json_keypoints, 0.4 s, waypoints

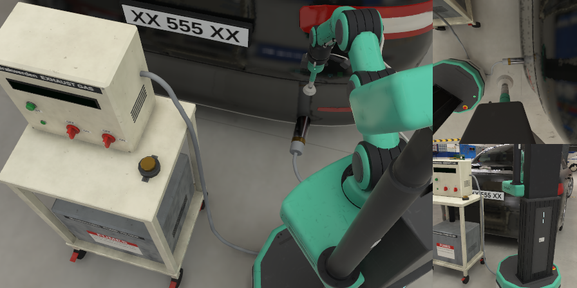R 526 -200 675, 1 0 -100, 71 -71 0, 40. Camera -173 496 2007, 44 -21 -87, -48 -88 -3
{"arm": {"points": [525.8, -200.8, 795.1, 505.2, -179.2, 675.0, 547.7, -221.6, 675.1]}}

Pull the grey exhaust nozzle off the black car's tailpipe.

{"arm": {"points": [525.5, -200.8, 694.7, 504.9, -179.1, 574.6, 547.4, -221.5, 574.7]}}
